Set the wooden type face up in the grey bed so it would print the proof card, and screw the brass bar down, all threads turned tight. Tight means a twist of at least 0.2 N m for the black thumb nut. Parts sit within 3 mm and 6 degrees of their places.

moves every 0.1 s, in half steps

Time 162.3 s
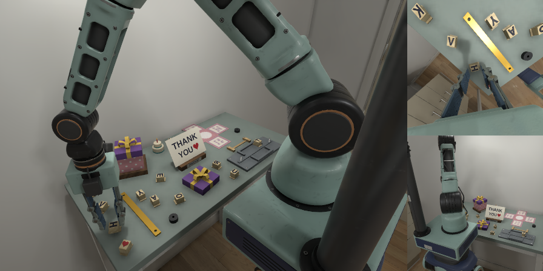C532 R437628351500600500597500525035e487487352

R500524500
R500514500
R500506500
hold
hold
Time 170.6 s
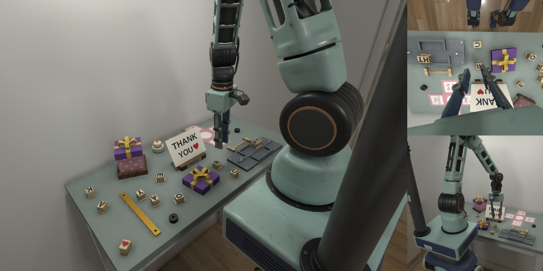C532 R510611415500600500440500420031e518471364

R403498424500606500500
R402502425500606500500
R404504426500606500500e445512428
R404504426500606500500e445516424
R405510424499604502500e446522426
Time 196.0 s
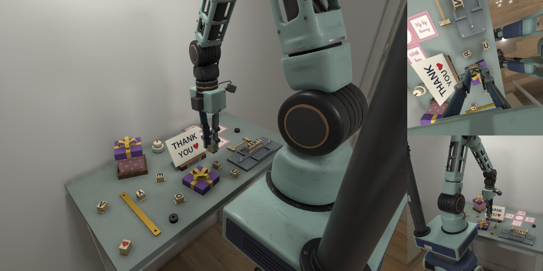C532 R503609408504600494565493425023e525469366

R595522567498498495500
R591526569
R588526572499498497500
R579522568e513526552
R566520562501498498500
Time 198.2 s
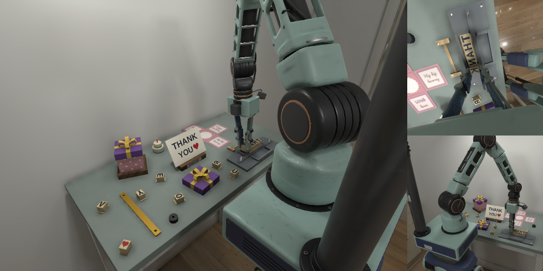C532 R535627434507599492567490427023e530483393

R502514501
R499506502
R496502503
R497504501505500504500
R501508498509500509500
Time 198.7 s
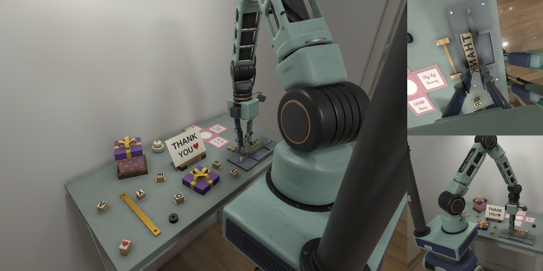C532 R535629435506600494567491427023e531484394

R503508499511500510500
R503506499507500508500
R501504498505500504500
hold
hold
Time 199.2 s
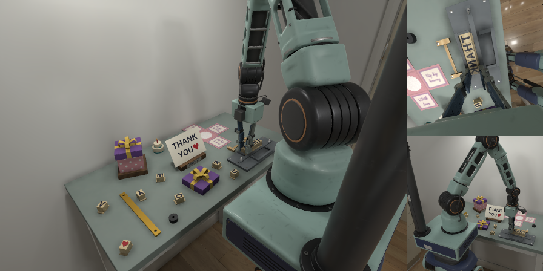C532 R535630434500600500568500426023e536482393

R500504500498500499510
R500504500498500499508
hold
hold
R500496500500500500504
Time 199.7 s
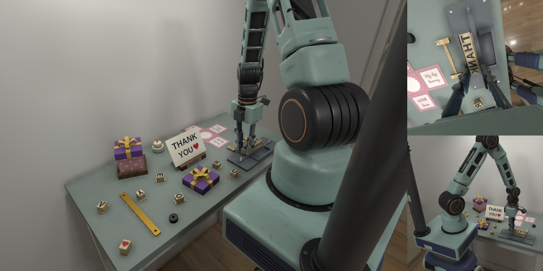C532 R535630434501600500568499426031e536483394

R500474500
R497454496500504500500
R482454487500520500500
R460466477500540500500
R437468464500564500500
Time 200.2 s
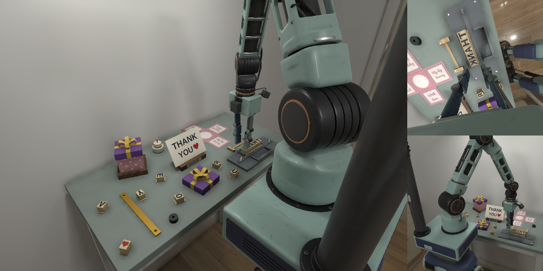C532 R531621432500600500555500417035e533477385

R424466455501582498500
R412466448501594498500e436480430
R405468444500600500500e439484427
R405474444500602500500
R405482444500602500500
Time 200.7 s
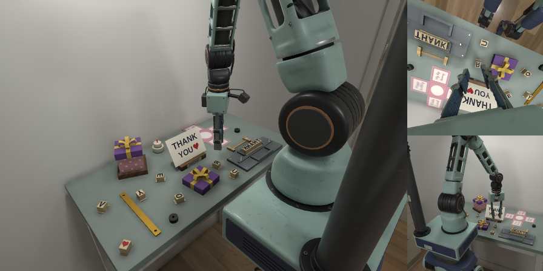C532 R507612417500600500472500404035e518472367

R403490443500602500500
R403496443500602500500
R403500443500604500500
R403502443502604501500
R404504442502602501500
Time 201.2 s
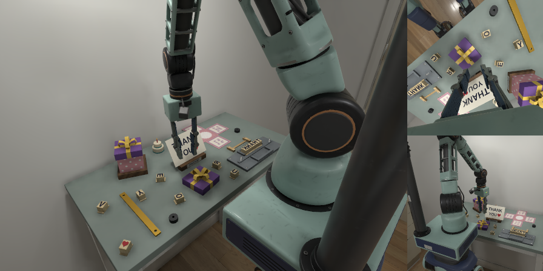C532 R481611401501600500405501470035e504474350

R405508444502602501500e441530433
R405518444501600503500e435540432
R406528445501598503500
R417530452501588503500
R432526461501572503500
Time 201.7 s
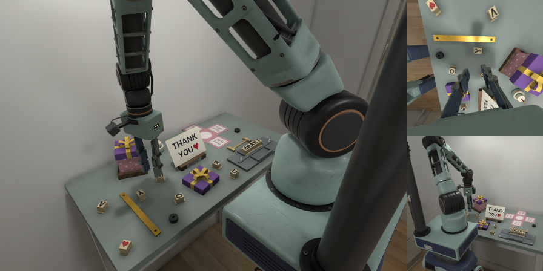C532 R456617386501600500418500557035e487485332

R454524472499552502500
R473524483499532502500
R487522494499514502500
R496518498
R502514501500500500500
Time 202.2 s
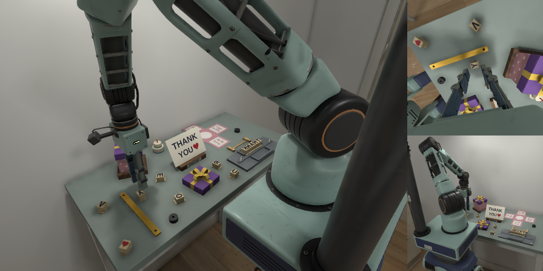C532 R448623382500600500437500577035e481492328

R502510501
hold
R500502500
hold
hold
hold
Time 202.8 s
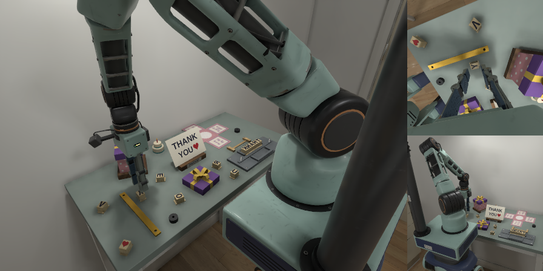C532 R449624382500600500436500577035e480492329

R498510499
R499522497
R499532497
R500534500
R499524502
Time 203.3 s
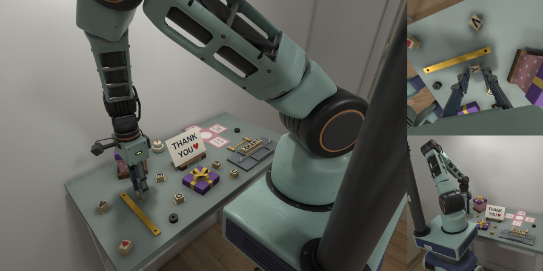C532 R448631382501600500436501577035e477496330

R500514500
R500506500
hold
hold
R500500500500500500465
hold
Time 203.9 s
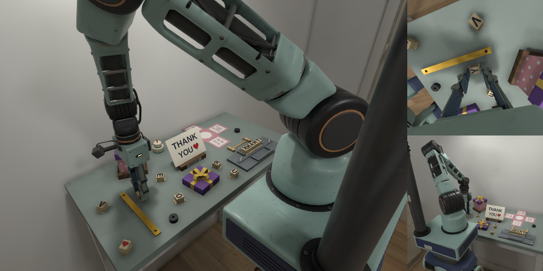C532 R448632382500600500436500577035e476497331

hold
hold
hold
hold
hold
hold
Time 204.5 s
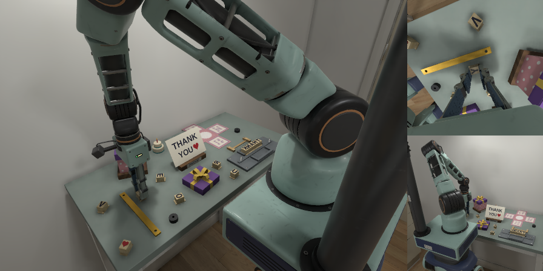C532 R448632382500600500436500577023e476497331

R500474500
R500448500
R505434503500496500500e532466480
R516436508500488500500
R549448523500460500500
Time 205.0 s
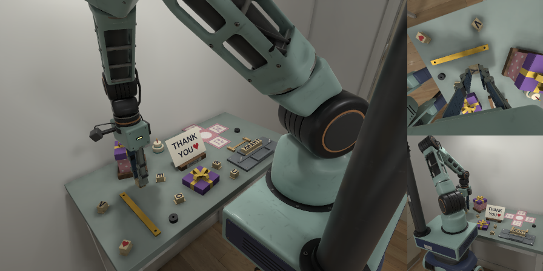C532 R451618383500600500430499572023e483489328

R583460544502430501500
R601462552502414501500
R605460554503410499500
R608472553504408497500
R608486553504408497500
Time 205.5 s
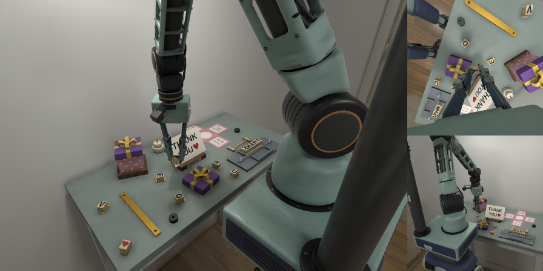C532 R476609396497600502400497507023e504473343

R609494555504406497500
R609498555504406497500e555482552
R607500555504406497500e550488548
R607502555505408498500e551492546
R609506555505406498500
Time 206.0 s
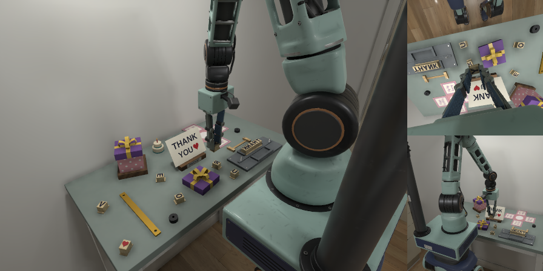C532 R509609413495600504438500422023e521468358

R608508553506406496500
R607512555506406496500
R609516555508406497500
R609520555508408497500
R607522555509410495500
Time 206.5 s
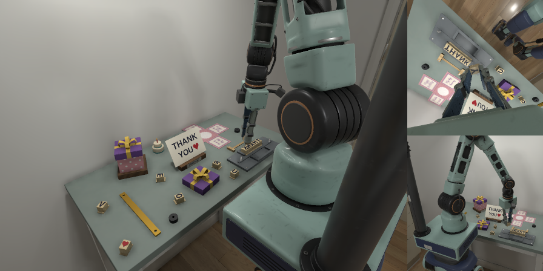C532 R538613428493600506521507402023e536470373

R599524549509416495500
R586524543506426496500
R563524530505448498500
R540524519505466498500
R518520509504484497500
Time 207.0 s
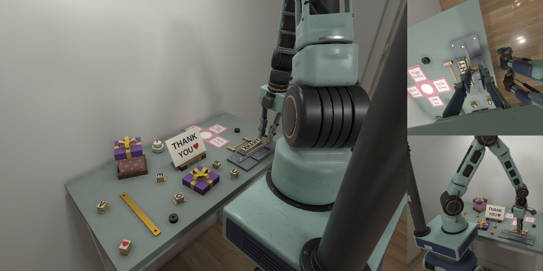C532 R556619437492599508567511426023e551476385

R504518502
R500514500
R500510500500500500500e513504506
Re517502501
R500502500
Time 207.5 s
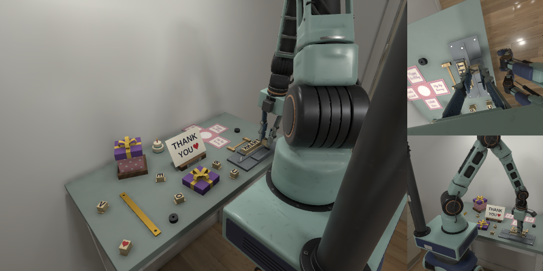C532 R556622437493599508567510427023e553477388

hold
hold
R500510500
R502520501e517512515
R502524501
